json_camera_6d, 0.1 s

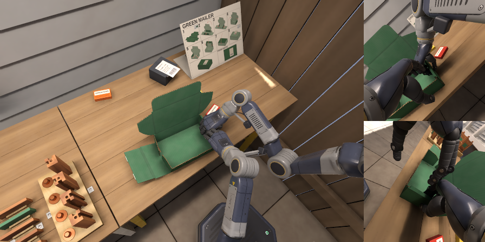R 132 62 966, -8 50 86, -89 36 -29, 5, tips 14 37 124, 21 58 123, 4 58 124, -13 60 121, -28 62 109. L 150 100 866, -11 31 95, 32 91 -26, 76, tips 15 -1 124, 21 -92 125, 4 -91 125, -12 -92 122, -28 -96 107. Base. Camera 896, 7 -51 -86
{"right": {"position": [0.132, 0.062, 0.966], "rotation": [0.450, 0.788, -0.421, -0.890, 0.355, -0.287], "gripper": 0.005, "thumb": [0.014, 0.037, 0.124], "index": [0.021, 0.058, 0.123], "middle": [0.004, 0.058, 0.124], "ring": [-0.013, 0.060, 0.121], "little": [-0.028, 0.062, 0.109]}, "left": {"position": [0.150, 0.100, 0.866], "rotation": [0.943, -0.270, 0.193, 0.315, 0.912, -0.262], "gripper": 0.076, "thumb": [0.015, -0.001, 0.124], "index": [0.021, -0.092, 0.125], "middle": [0.004, -0.091, 0.125], "ring": [-0.012, -0.092, 0.122], "little": [-0.028, -0.096, 0.107]}, "base": [0.000, 0.000, 0.000]}

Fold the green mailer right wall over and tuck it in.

{"right": {"position": [0.132, 0.063, 0.968], "rotation": [0.450, 0.787, -0.422, -0.890, 0.355, -0.287], "gripper": 0.000, "thumb": [0.013, 0.044, 0.121], "index": [0.021, 0.056, 0.123], "middle": [0.004, 0.053, 0.122], "ring": [-0.013, 0.059, 0.121], "little": [-0.027, 0.062, 0.109]}, "left": {"position": [0.156, 0.103, 0.879], "rotation": [0.945, -0.266, 0.190, 0.311, 0.912, -0.268], "gripper": 0.073, "thumb": [0.015, -0.003, 0.125], "index": [0.021, -0.091, 0.125], "middle": [0.004, -0.091, 0.125], "ring": [-0.013, -0.092, 0.122], "little": [-0.028, -0.093, 0.108]}, "base": [0.000, 0.000, 0.000]}
